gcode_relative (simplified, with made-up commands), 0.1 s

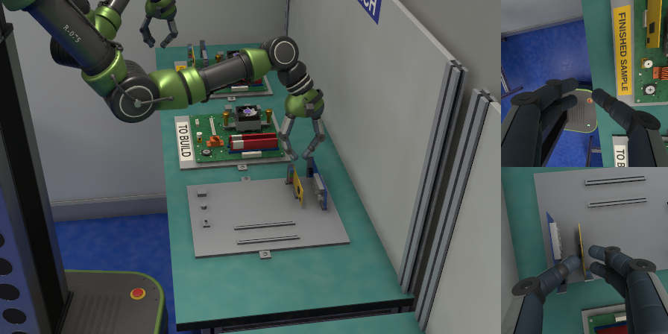R 613 -32 119, -4 -35 -93, -99 -14 10, 11, tips 0 -14 145, 12 13 146, -12 13 146. L 209 507 144, -16 11 -98, 98 -7 -17, 17, tips 0 18 145, 12 -16 147, -12 -16 146. Base. Camera 502 -1214 920, 0 81 -58, 100 2 2

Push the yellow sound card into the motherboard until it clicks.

T2 G91 G1 X0.0 Y0.0 Z0.0 A0.0 B0.0 C0.0 S16.6
